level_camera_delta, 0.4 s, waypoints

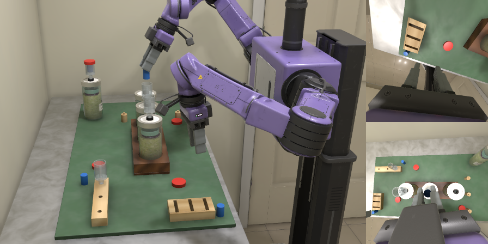R -113 426 1406, -48 87 -15, -30 0 95, 20. L 45 555 1108, 13 99 2, -28 2 96, 37. Base. Camera 735, 0 40 92, 100 -1 0

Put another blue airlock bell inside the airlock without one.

R500501500500500500495 L564597416503518492500 B500500500
